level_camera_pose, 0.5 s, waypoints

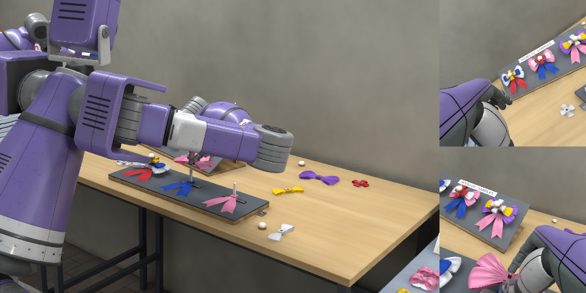R -54 592 1647, -29 93 24, 62 0 78, 4, tips 15 32 125, 16 60 125, 6 44 73, -10 41 65. L -442 441 1847, 0 100 0, -62 0 -79, 96, tips 15 12 123, 21 -106 124, 4 -106 125, -13 -107 122. Base. Camera 690, 1 32 95, 100 -3 0
R486648662471593524562500578004t500500500i500500500m500500500r500500500 L390610712500600500438500421096t500500500i500500500m500500500r500500500 B500500500

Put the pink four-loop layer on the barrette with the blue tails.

R484652662470593523562500578002t500502500i500499500r500500501
